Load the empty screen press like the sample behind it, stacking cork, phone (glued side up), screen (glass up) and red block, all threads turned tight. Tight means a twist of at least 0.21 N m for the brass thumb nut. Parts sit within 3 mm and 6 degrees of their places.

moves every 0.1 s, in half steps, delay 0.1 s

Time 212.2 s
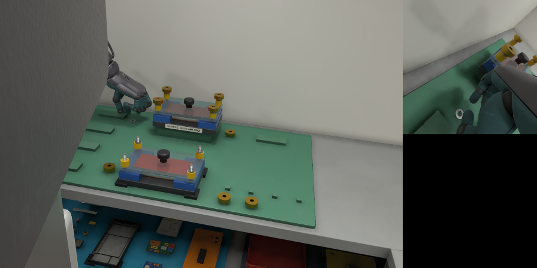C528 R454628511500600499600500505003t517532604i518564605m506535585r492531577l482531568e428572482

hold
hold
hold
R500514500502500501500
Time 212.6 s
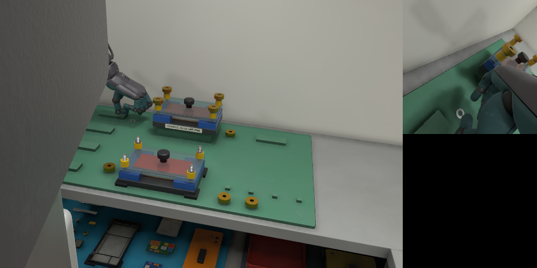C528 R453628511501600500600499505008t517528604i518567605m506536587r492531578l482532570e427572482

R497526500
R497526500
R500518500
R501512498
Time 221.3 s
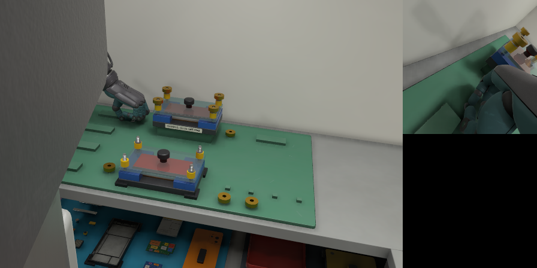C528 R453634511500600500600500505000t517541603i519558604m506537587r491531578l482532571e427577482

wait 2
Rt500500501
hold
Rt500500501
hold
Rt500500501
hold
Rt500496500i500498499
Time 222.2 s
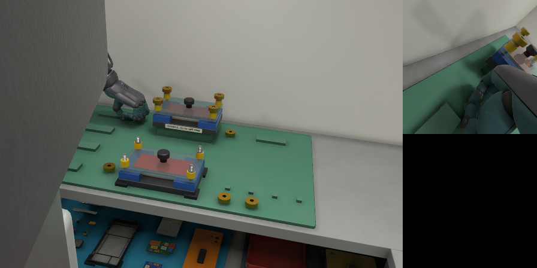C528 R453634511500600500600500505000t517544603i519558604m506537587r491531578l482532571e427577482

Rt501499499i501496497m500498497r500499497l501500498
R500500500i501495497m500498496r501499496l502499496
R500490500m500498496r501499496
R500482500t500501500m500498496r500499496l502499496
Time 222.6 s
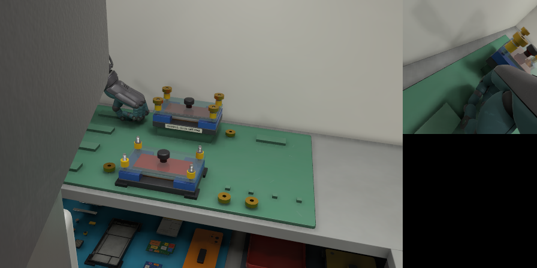C528 R453634511500600500600500505000t518543602i520555602m506535584r492530576l483531568e427577482

R502480501t500502499m500498496r500499496l501499496
R502486501m500499496r500499496l501499496
Ri500498499m500499496r500499496l501500497
Rm500499496r500499496
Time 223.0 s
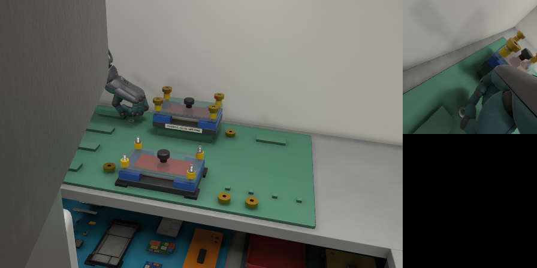C528 R453630511500600500600500504000t518543602i520554602m506533579r492529572l484530563e427574481

Rm500499496r500499496l500501498
R500498500500496500500
R500492500500480500500t500497501i500503501m500501502r500500501l500500502
R500488500500464500500t499490502i499509502m500502507r500501503l500501508
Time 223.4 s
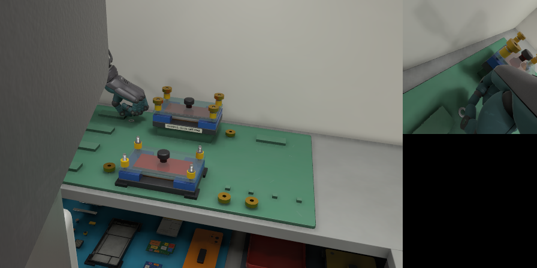C528 R453630511500600500600500507000t518543602i520554602m507532575r492528568l483531560e427574481

R502486501500452500500t499487502i498512502m500502506r499503507l499501506
R502486501500450500500t500489501l499501505
R500490500500454500500i499505501m500501503r499502504
R499496502500464500500m500501503l500501502
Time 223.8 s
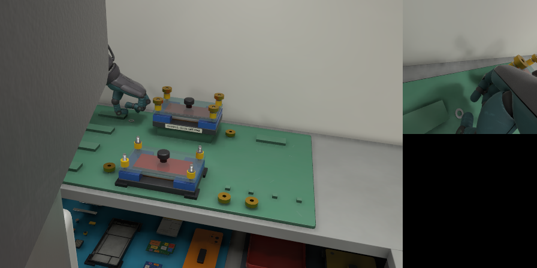C528 R453627511500600500592500540005t517530604i518566605m507534581r491531576l482531567e430571473

R499504502500478500500m500501503r500500502l500501502
R500508500502488501500m500501503l500501502
Rm500501503l500500503
hold
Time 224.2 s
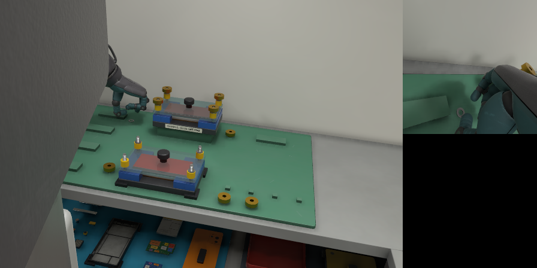C528 R452628511500600500584500554008t518529604i518567605m507535585r491531578l482532569e432571469

R502502501500500500500
hold
R502504501
R501516498
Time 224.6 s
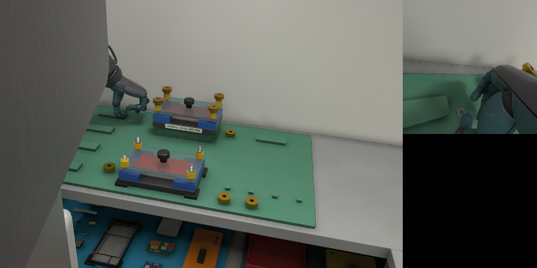C528 R452628511500600500584500554008t518528604i518567605m507536587r491531579l482532571e432572469

R501526498
R502524501
R502516501
R502512501
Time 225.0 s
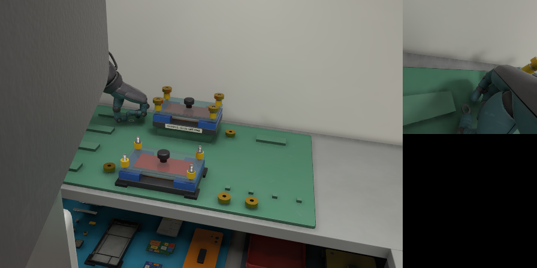C528 R452633511500600500584500554008t518528604i518567605m507536587r491531579l482532571e432575469

R500508500
R500504500
hold
hold
R500504500498500499500
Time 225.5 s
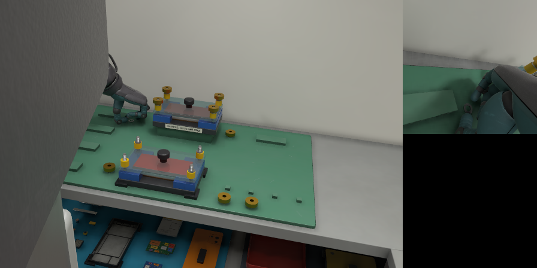C528 R452634511500600500584500554008t518528604i518567605m507536587r491531579l482532571e432577469

R500504500500500497500
R500504500501500498500
hold
Ri500500501
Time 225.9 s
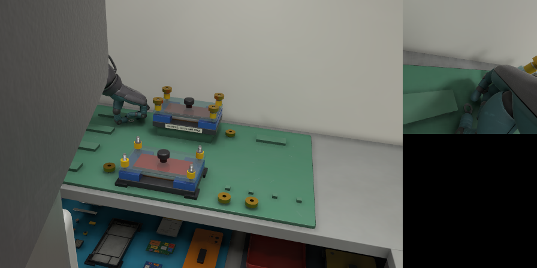C528 R452634511502600501584498554008t518528604i518567605m507536587r491531579l482532571e432577469

hold
Rt500502500i500499501
Rt500505500i501496500
hold
Ri501495500
Rt500502500i500495499
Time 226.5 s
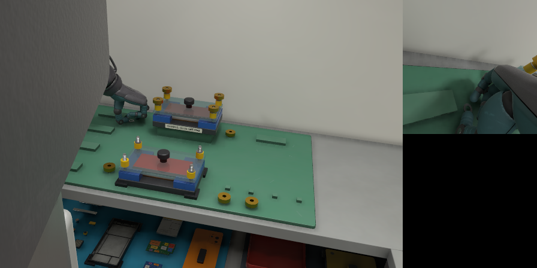C528 R453634511502600501584498554003t518532604i518565605m507536587r491531579l482532571e432577468

Ri500495499
Rt500502500i501495499
Rt500502500i501496499
Rt500503500i501496499
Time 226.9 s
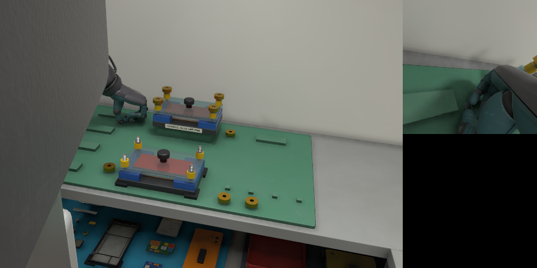C528 R452634511501600501584498554000t518535604i519559604m507536587r491531579l482532571e432577468

Rt500501500i499500500
Rt500500499i500497499m500500499r500500498l501500499
Rt500502498i500496498m500498496r500499496l502499497
Ri501496498l502499496
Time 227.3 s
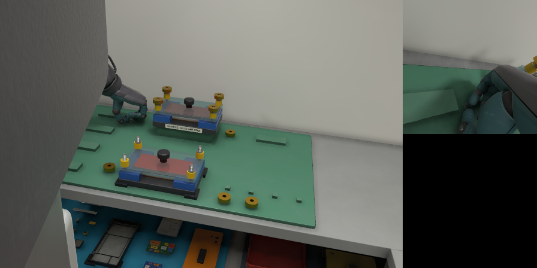C528 R452634511501600501584498554000t518535604i519558604m507536586r491531578l482532570e431577468

R500494500t500504498i501495498m500498496r500499496l502499496
R500488500m500498496r500499496l501499496
R502482501t500503498m500498496r500499496l501499496
R502482501i501495497m500499496r500499496l501500497
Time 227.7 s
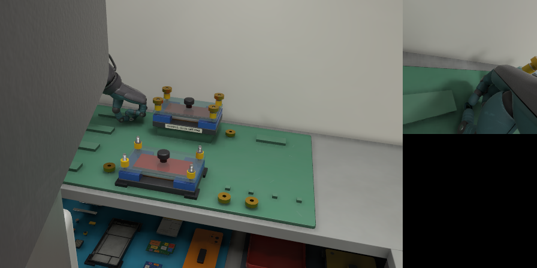C528 R452633511501600501584498554000t518536604i519558604m507533581r492530573l483530564e431576468

R502488501m500499496r500499496l501500498
Rm500499496r500499496l501501498
hold
Rm500500497r500500496l500501499
